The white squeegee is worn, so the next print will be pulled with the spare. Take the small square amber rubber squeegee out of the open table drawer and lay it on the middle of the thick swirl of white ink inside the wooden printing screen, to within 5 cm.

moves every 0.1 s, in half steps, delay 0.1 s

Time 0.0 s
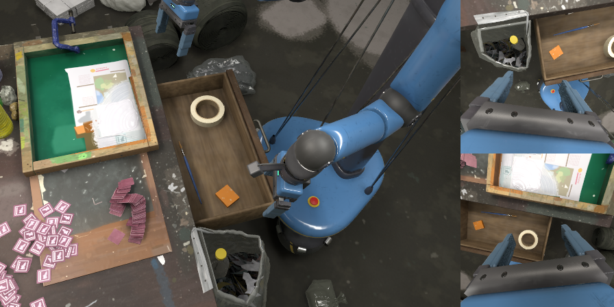C559 R477708458476595480438500579094e562680494 L542718352479598505505496600094e615684396

hold
R507502485497492500500 L505498497500498500500
R521508460492478501500 L514498493500496500500
R532514435487466502500 L523498491499494502500
R542516418483456501500 L532496488499490502500
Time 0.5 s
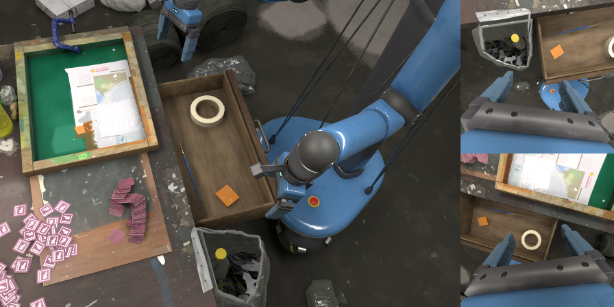C559 R481710450479594472427504568094e564680493 L545718351479598504502496600094e617684397

R549518407480450501500 L534494485499488502500
R550520406480450501500 L533494486499490502500
R552520407480450501500 L533496489499490502500
R552520407480448501476 L533496489499490502500
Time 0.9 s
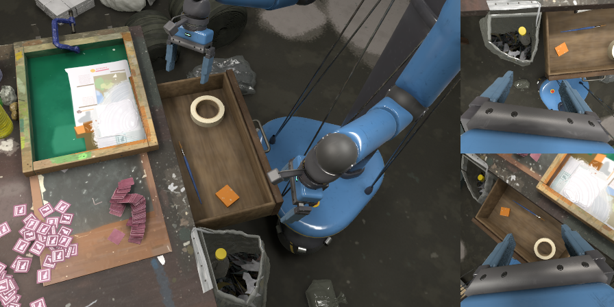C559 R492714429493588453407511534094e566681491 L552717348477597501494497600094e621684400

R550518409480448501500 L533494489498490499500
R550518409480450501500 L533494492498490499500
R552518410479450503500 L529496494499490502500
R553518411479448500500 L521496494499492502500
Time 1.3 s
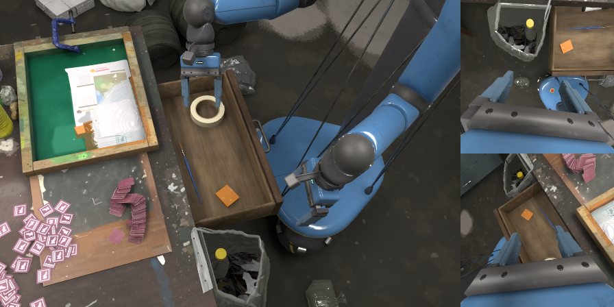C559 R503719409513580442401511494070e563679486 L559715346476597499486498599094e624684403

R553518411480448501500 L513496498
R551518411480450501500 L506498500
R552518413480450501500
R552516413480450501500
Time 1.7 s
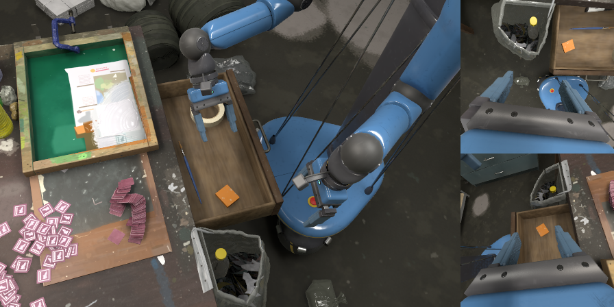C559 R515723389536571440411507455070e556674475 L561715346476597498485498599094e624684404

R544514425483456501500
R534512445486466501500
R519506469492480501500
R506500490
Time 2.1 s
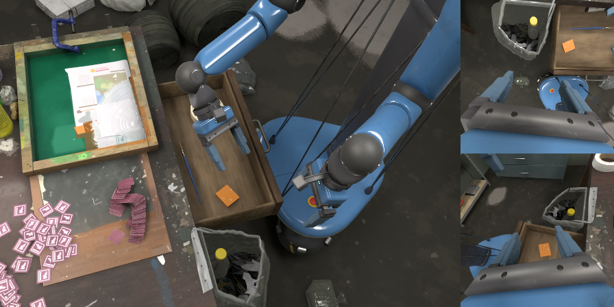C559 R523726376551566444426501433070e548665463 L561715346476597498485498599094e624684404

hold
hold
hold
hold
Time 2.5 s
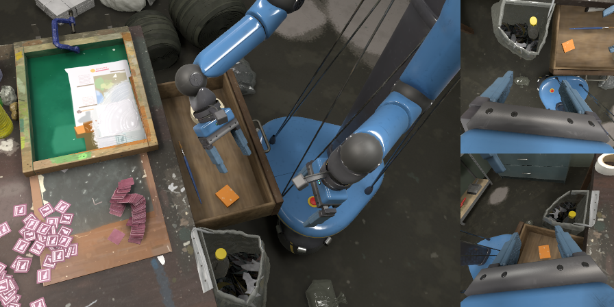C559 R523726376551566444426500433070e548664463 L561715346476597498485498599094e624684404

hold
R500508500e500508500 L500508500e500508500
R500518500e500520500 L500518500e500520500
R500530500e500532500 L500530500e500532500
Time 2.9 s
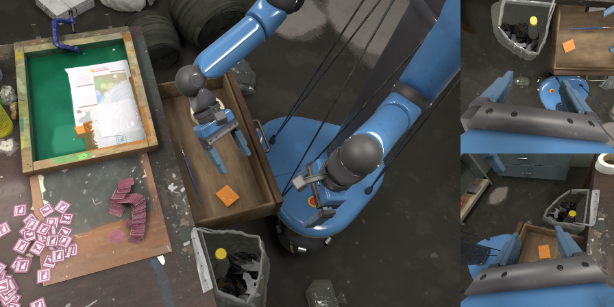C559 R523728376551566444426500433070e548666463 L561717346476597498485498599094e624686404

R500540500e500538500 L500540500e500538500
R500548500e497538497 L500548500e502540501
R500550500e497536497 L500550500e503540503
R500544500e498538499 L500544500e502540501
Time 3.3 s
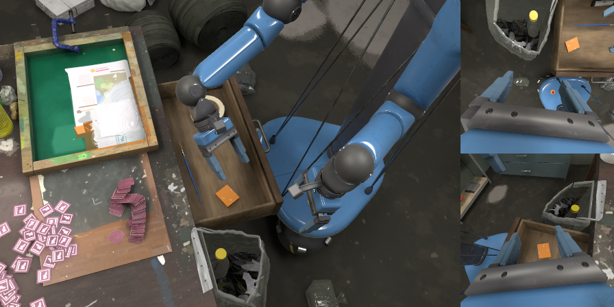C559 R523739376551566444426501433070e547675462 L561728346476597498485498599094e625695405

R500538500e500540500 L500538500e500540500
R500538500e500540500 L500538500e500540500
R500536500e502542501 L500536500e500540500
R500536500e502542501 L500536500e500540500
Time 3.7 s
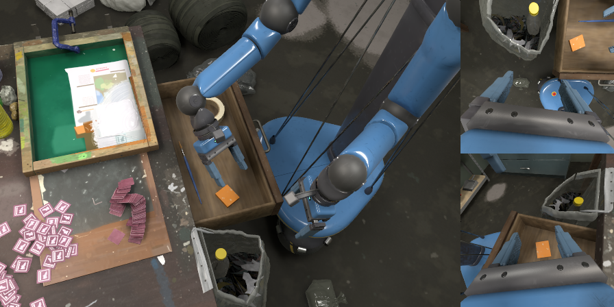C559 R523747376551566444426500433070e547684462 L561737346476597498485498599094e625704405

R500540500e500540500 L500538500e500540500
R500542500e498538499 L500542500e500540500
R500538500e500540500 L500540500e500540500
R500538500e502542501 L502538501e500540500
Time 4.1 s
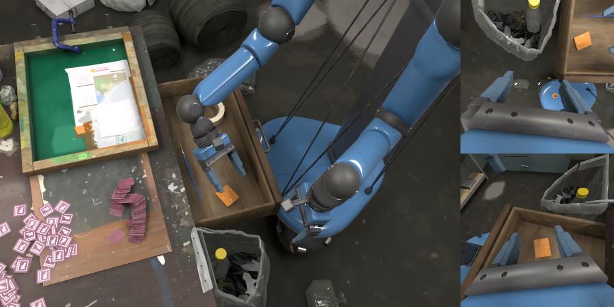C559 R523756376551566444426500433070e547693462 L561746346476597498485498599094e625713405

R500538500e500542500 L500538500e500540500
R500538500e500540500 L500538500e500540500
R500536500e502542501 L500534500e498540499
R500528500e505546504 L500528500e497540497
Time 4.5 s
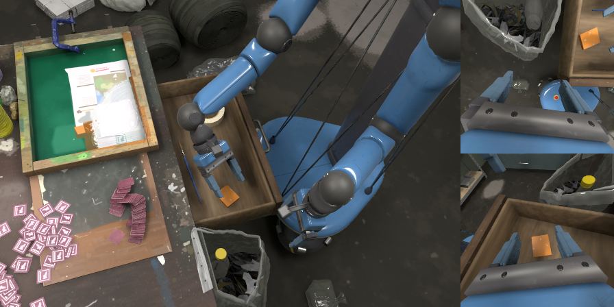C559 R523765376551566444426500433070e548702462 L561754346476597498485498599094e624722404

R500516500e503530503 L500516500e497528497
hold
hold
hold
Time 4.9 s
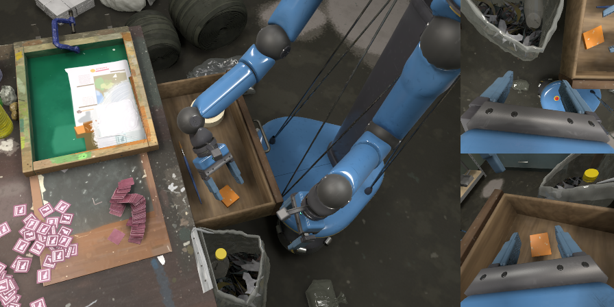C559 R523767376551566444426500433070e548706463 L561756346476597498485498599094e624726404

hold
hold
R503522500
R503542500499498502500
R501544498
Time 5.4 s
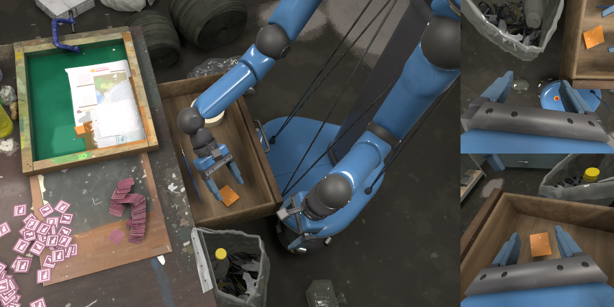C559 R524771376551566444426500433070e546704461 L561756346476597498485498599094e624725404

R500538500500500500486
R500526500
R500514500
R500506500
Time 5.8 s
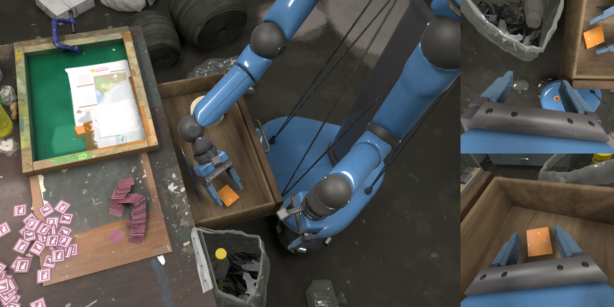C559 R523778376551565444426500432070e542699457 L561756346476597498485498599094e624725404

hold
hold
R502500501500500500479
hold
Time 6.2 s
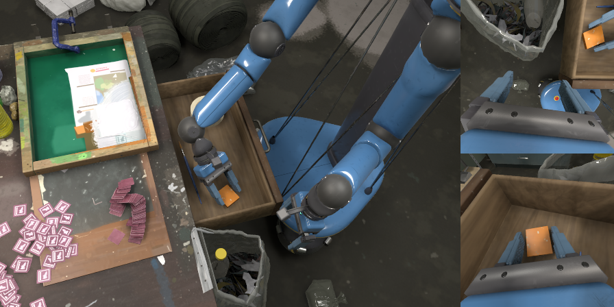C559 R523778376551565444426500432050e542699457 L561756346476597498485498599094e624725404

hold
hold
R500498500
R500488500
R500472500
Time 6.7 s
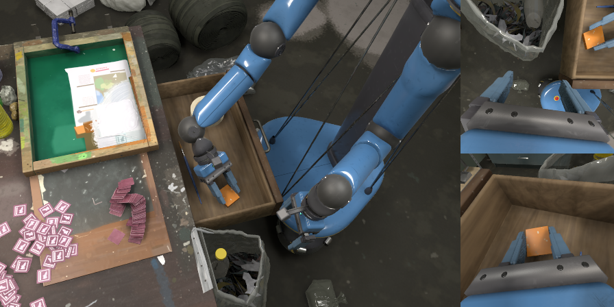C559 R524777376551566444426500432047e543700458 L561756346476597498485498599094e624725404

R500456500
R500450500
R500466500
R502488501500500500500
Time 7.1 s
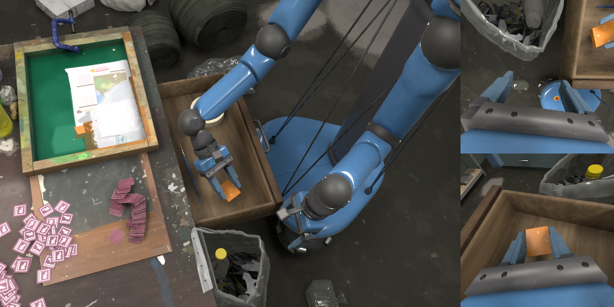C559 R524768376551566444426500432047e548706463 L561756346476597498485498599094e624725404

hold
hold
R490472502500506500500
R481442507500512500500
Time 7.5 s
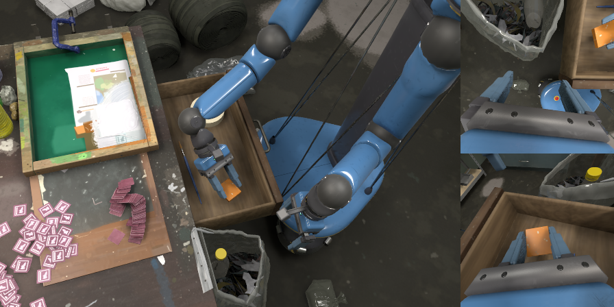C559 R523766376550566443425500434047e549707464 L561756346476597498485498599094e624725404

R463430518498520499500
R442426527497528497500
R427428532495532496500
R422436535495532496500
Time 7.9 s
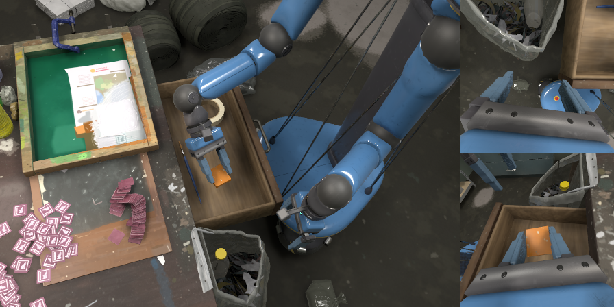C559 R511750382538564433413500450047e550711472 L561756346476597498485498599094e624725404

R418446540494532498500
R414452541494532498500
R411458542496532499500
R407462543497532500500
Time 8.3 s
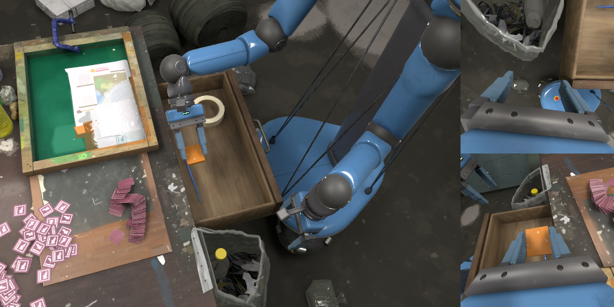C559 R492739391522561424404500473047e547711477 L561756346476597498485498599094e624725404

R405468545497532500500
R404474546500532500500
R404482549503532500500
R403488551504532501500
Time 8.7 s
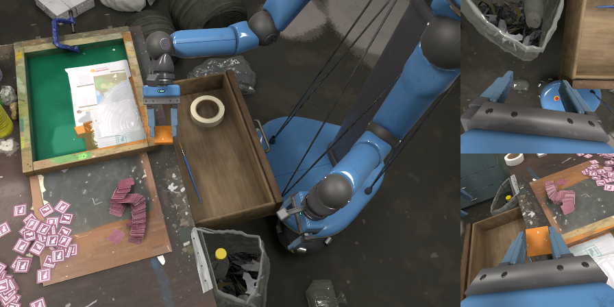C559 R470733401503561420400500497047e541709481 L561756346476597498485498599094e624725404

R403498551506532500500
R403506551507534501500
R407522549507532501500
R415538546506528500500
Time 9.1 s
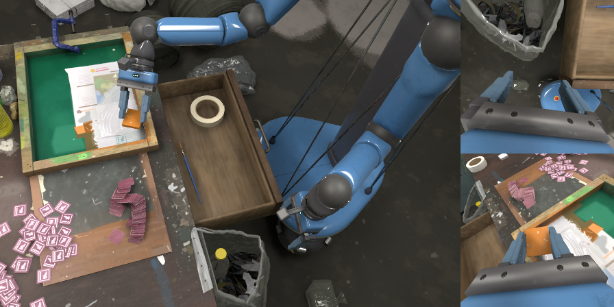C559 R448735413484564425402500522047e533704483 L561756346476597498485498599094e624725404

R437548536503518500500
R463552521502508501500
R481544510
R492530503
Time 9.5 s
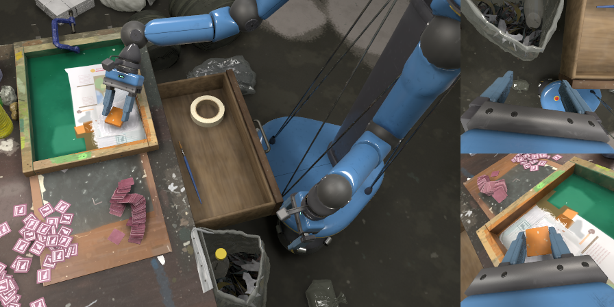C559 R438745418477565428405500530047e528700484 L561756346476597498485498599094e624725404

R499516502
R500508500
R500504500
hold
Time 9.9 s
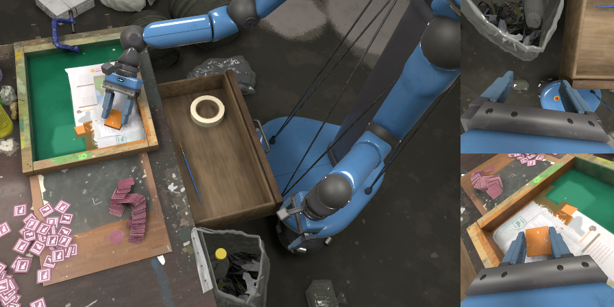C559 R438747418477565428405500530047e527699484 L561756346476597498485498599094e624725404

hold
R500500500500500500500
L500500500
hold
hold
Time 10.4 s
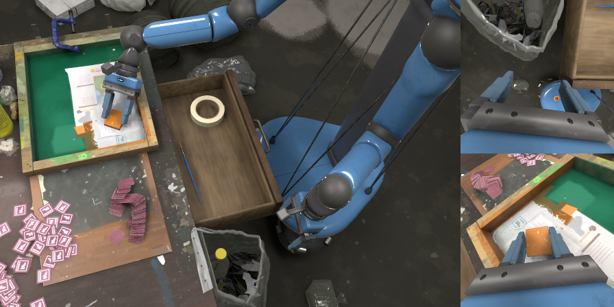C559 R438747418477565428405500530047e527699484 L561756346476597498485498599094e624725404

R500500500500500500525
hold
hold
hold
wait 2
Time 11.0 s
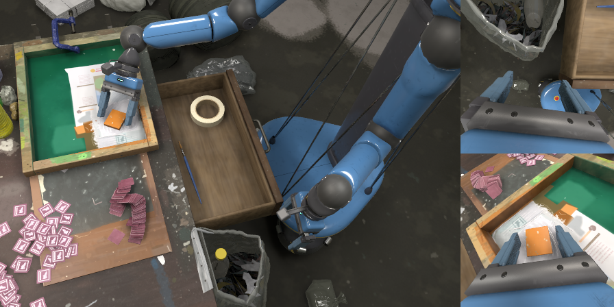C559 R438747418477565428405500530072e527699484 L561756346476597498485498599094e624725404

hold
R502482501501500498500
R502460504503500500522
R507436517504500498500
R512418535505498497500
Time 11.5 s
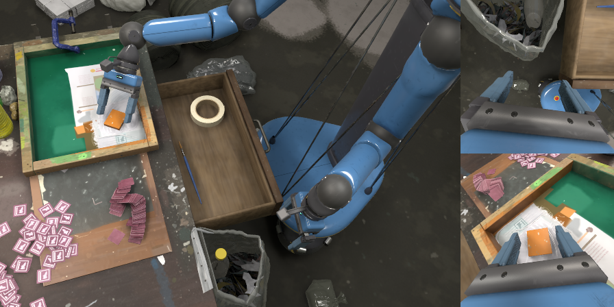C559 R438741419477566429405500530072e528701485 L561756346476597498485498599094e624725404

R518416553507498498500
R519424564507500498500
R518446555505500497500
R513468540
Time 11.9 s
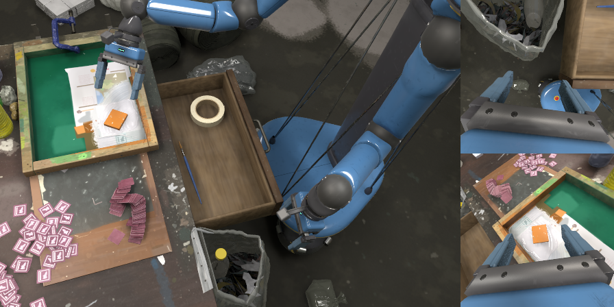C559 R442724431478570432405500530094e530703489 L561756346476597498485498599094e624725404

R506486521501500498500
R502494507
hold
hold
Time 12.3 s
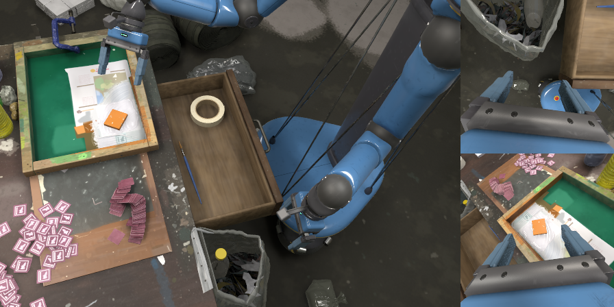C559 R443721435479571433405500530094e530703490 L561756346476597498485498599094e624725404

hold
hold
hold
hold
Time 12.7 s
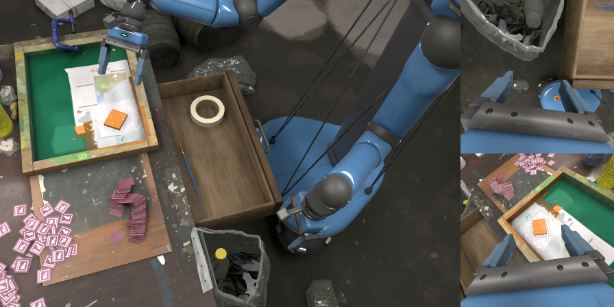C559 R443721435479571433405500530094e530703490 L561756346476597498485498599094e624725404

hold
hold
hold
hold
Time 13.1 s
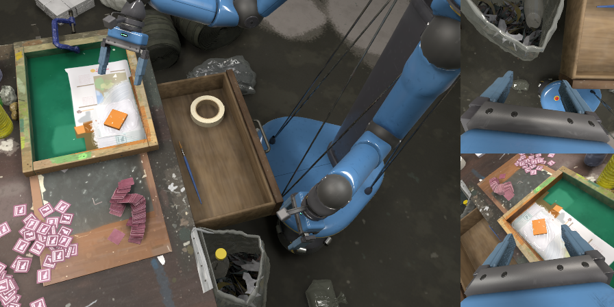C559 R443721435479571433405500530094e530703490 L561756346476597498485498599094e624725404

done
